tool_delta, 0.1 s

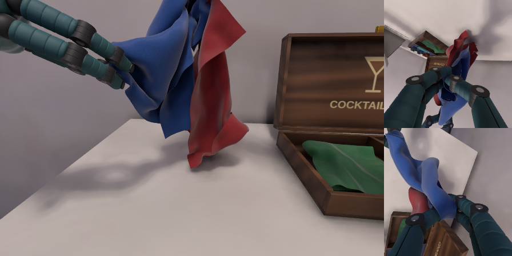R 2 -92 334, -9 93 37, -25 -38 89, 0, tips 0 -2 145, 12 4 148, -12 2 146. L -94 20 230, 81 48 35, -52 29 81, 0, tips 0 0 144, 12 -2 146, -12 -6 148. Base. Head 6 22. Camera 213, 0 37 93, 100 0 0

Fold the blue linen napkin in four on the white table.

R489496515500500500500t500523486i500478488m500482490 L496501490499510505500t500478486i500516491m500523488 B500500500
